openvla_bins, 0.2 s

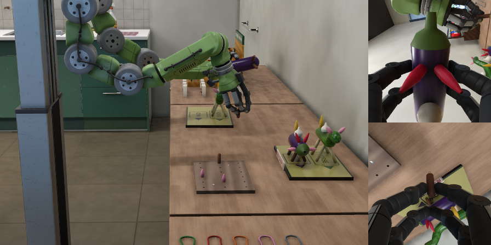R 202 -45 1840, 41 86 32, 49 -50 72, 6, tips 19 -9 147, 18 13 147, -18 6 146, -18 -5 146. L 195 -217 2061, 27 4 -96, 23 97 10, 39, tips 19 27 146, 18 -27 146, -18 -29 146, -18 30 147. Base. Camera 646, 0 -96 -27

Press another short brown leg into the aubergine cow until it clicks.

129 95 143 156 142 145 0 128 128 128 128 128 128 128 128 128 128 128 128 128 128 128 128 128 128 48 128 128 128 128 128 128 128 128 128 128 128 128 128 128 128
